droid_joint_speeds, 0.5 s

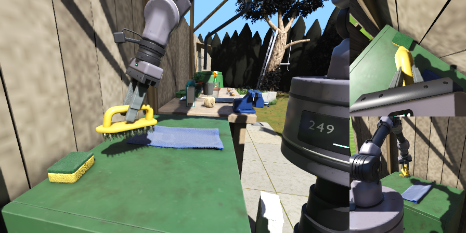R joints 30 50 85 0 25 -44, 590 -305 133, 36 -16 -92, 2 -98 17, 26. Torso joints 278. Camera 727 156 251, -51 -82 -26, -85 53 -1

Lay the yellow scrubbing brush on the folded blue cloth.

[0.20, -0.14, 0.41, -1.04, -0.20, 1.89, 1.00, 0.000]
